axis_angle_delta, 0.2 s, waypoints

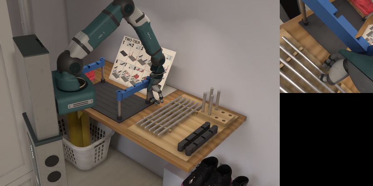R 525 -7 70, 20 -57 -80, -27 75 -60, 19, tips 15 29 124, 24 64 125, 7 63 125. Base. Camera -290 -1240 929, 43 76 -48, 88 -48 2

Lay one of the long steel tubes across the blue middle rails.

position: 0.1 0.0 -1.5; gripper: 2.0; thumb: 0.0 0.0 0.0; middle: 0.0 0.0 0.0
base: 0.0 0.0 0.0
